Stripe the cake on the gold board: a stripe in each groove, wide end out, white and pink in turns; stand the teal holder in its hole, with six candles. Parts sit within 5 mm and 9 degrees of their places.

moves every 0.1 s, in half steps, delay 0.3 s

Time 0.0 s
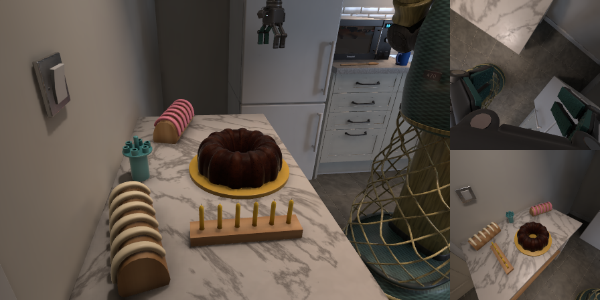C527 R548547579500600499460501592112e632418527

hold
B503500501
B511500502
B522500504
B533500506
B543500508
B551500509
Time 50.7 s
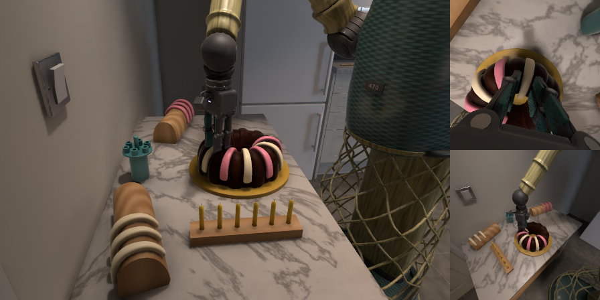C527 R497587430500600500440500580022e518441509

R501472502
R495452516500504500500
R484440535500510500503
R469456570500518500500e512478574
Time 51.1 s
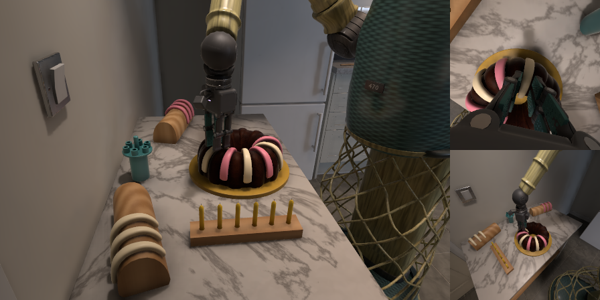C527 R496585430500600500440500580023e518440511

R455480599500524500500e505488585
R446494611500528500500e506492587
R445496613500530500500e508494582
R449496612500530500500e510496579
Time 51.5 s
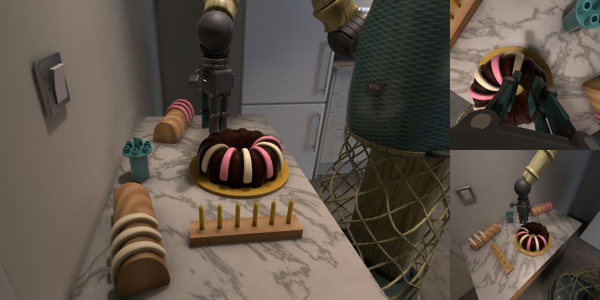C527 R492575442500600500448500586026e521435527

R449496612502530499500e511498577
R448500615502530499500e512500572
R446502615503530501500e513502570
R445502613501530502500
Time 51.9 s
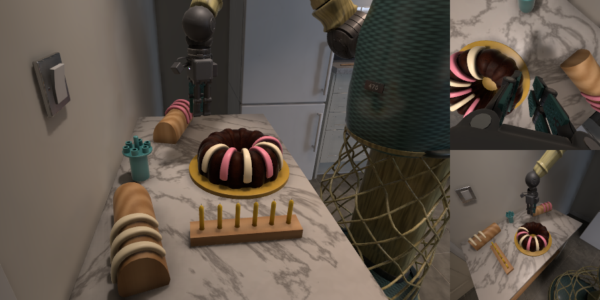C527 R480575467500600499469501595026e523434546

R447504613501530502500
R447508613503530501500e508510556
R448514610502528499500e503518554
R453524598502524499500e499520540
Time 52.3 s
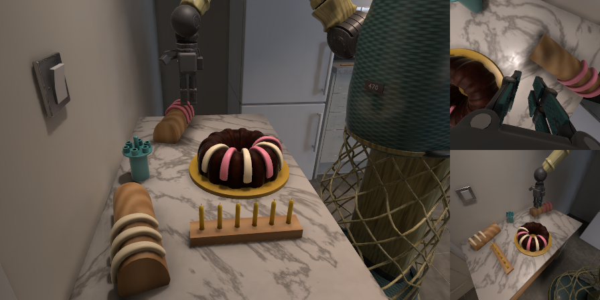C527 R468575492500600499491501600026e526435562

R462532580503520501500e492520528
R476532548503514501500
R492528520
R499516503
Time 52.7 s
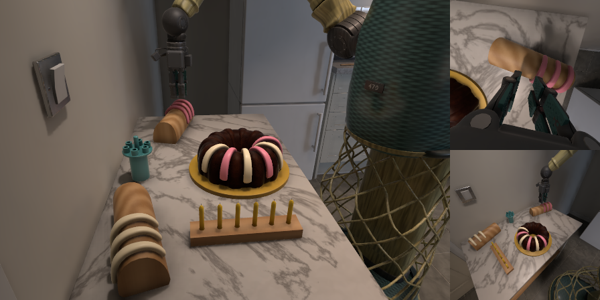C527 R458580515501600499511501599026e526440572

R499504498
hold
hold
R501512497
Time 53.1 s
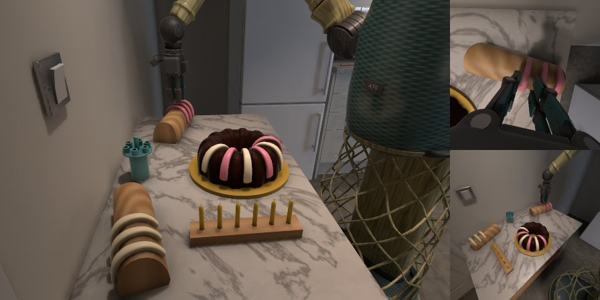C527 R456585519500600500515500599026e524442572

R501524497500502500500
R499528498
R499524498
R502516499
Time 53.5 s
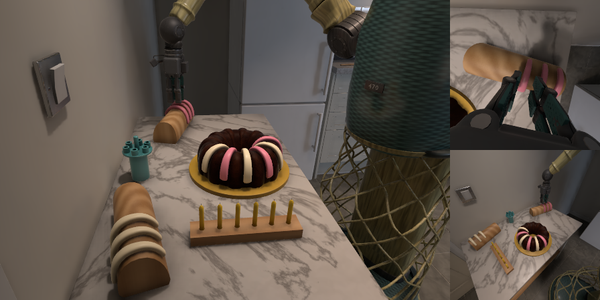C527 R456587519500600500515500599026e522443570

R502508499500500500488
hold
R500500500
hold
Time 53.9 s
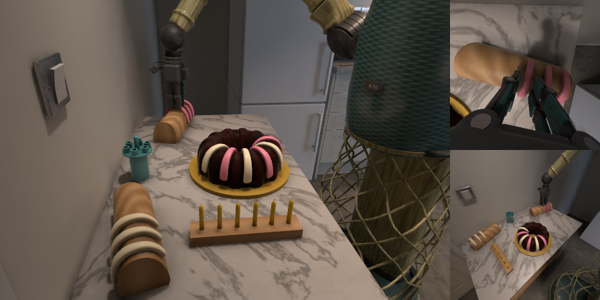C527 R456591519500600500516500599026e520444569

R500498500
R500486500
R502468499e517488513
R504436499e533476523
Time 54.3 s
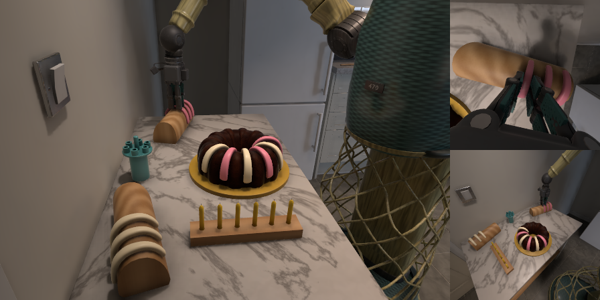C527 R456591519500600500516500599017e520445569

R504412494501494502500e545468527
R513408475500470500500
R523422454502444499500
R527448442502430499500e509502520
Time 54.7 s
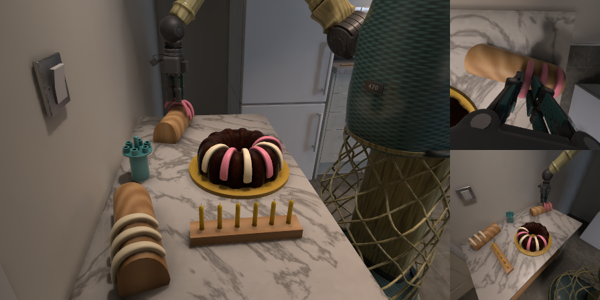C527 R456579519499600500514500599017e527440573

R528472438501426497500e492516520
R526488439501426497500e483522512
R526496440500426500500e479524507
R528498440500424500500e478524503
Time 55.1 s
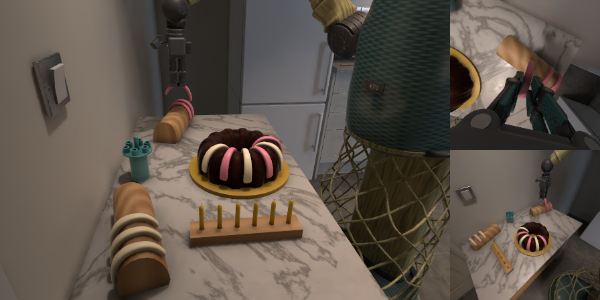C527 R461566507500600500465499594017e530439578

R530498437499424498500e474524498
R530500437499426498500e472524492
R528500438500426500500e473522490
R528502440500424500500e474522486
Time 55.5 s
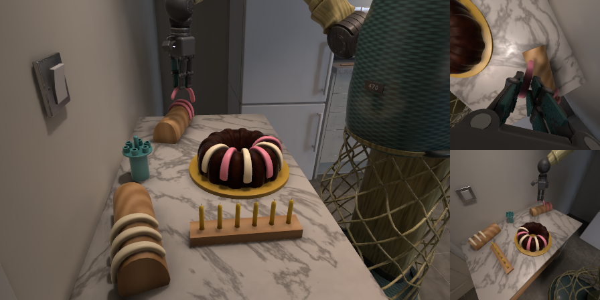C527 R467566494500600501420500559017e525444578

R528500440499424498500e473522484
R528500438499426498500e472522480
R528502438500426500500e473520475
R528504440500424500500e474520473
